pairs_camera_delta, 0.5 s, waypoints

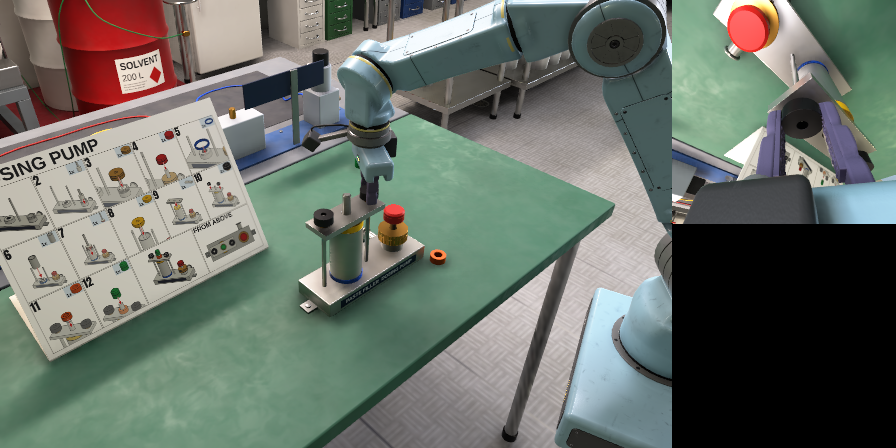R 52 -63 947, 0 81 59, 19 58 -79, 29. Base. Camera 693, 0 -80 -59

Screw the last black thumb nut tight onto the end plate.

position x=+12 y=+1 z=+0 rotation rx=-0.2 ry=+39.2 rz=+28.8 grip=-10 | base forward=+0 left=+0 turn_left=+0.0
